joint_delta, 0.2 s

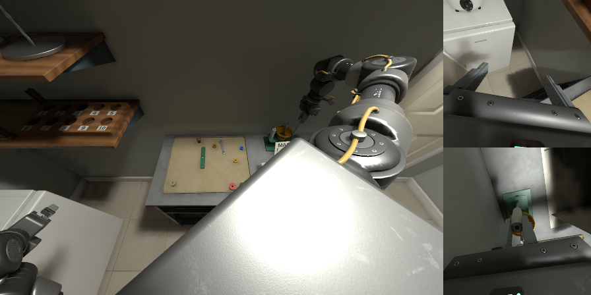R joints 74 87 -97 58 -69 11 12, 283 -790 233, 0 0 -100, -78 63 0, 20. L joints 12 1 11 135 -27 -103 29, 512 324 338, 69 21 -69, 29 -96 0, 110. Torso joints 944. Base. Head -41 54. Camera 106 -49 810, 45 -38 -81, -65 -76 0

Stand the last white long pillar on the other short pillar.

R481492491494526513508490 L500500500500500500500500 B500500500
